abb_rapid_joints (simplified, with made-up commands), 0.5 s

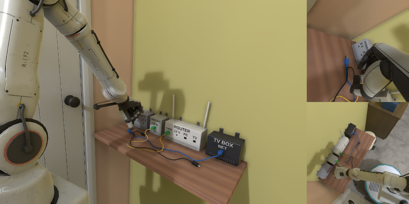R joints -2 7 131 -19 -7 -8, 623 24 879, 27 -27 -93, 88 46 12, 10, tips 25 43 153, 25 87 155, 9 62 104, -14 57 92, -31 56 84. Torso joints 453. Base. Camera -111 -432 1228, 88 41 -23, 44 -90 5
MoveAbsJ [-2.0,6.7,131.0,-19.0,-7.0,-8.5], v10, fine, tool0;
g_MoveTo 9.9;
Set_thumb [24.6,43.3,153.3];
Set_index [25.2,87.0,154.9];
Set_middle [9.0,62.0,103.7];
Set_ring [-14.1,57.1,92.4];
Set_little [-30.6,55.7,83.5];
Set_torso [453.2];
Set_base [0.0,0.0,0.0];

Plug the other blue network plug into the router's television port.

MoveAbsJ [-2.7,8.1,130.4,16.9,-8.0,-23.0], v300, fine, tool0;
g_MoveTo 14.3;
Set_thumb [24.6,41.3,154.3];
Set_index [24.6,91.9,156.8];
Set_middle [9.0,62.0,105.7];
Set_ring [-14.1,57.2,93.2];
Set_little [-29.6,55.7,84.5];
Set_base [0.1,0.0,0.0];
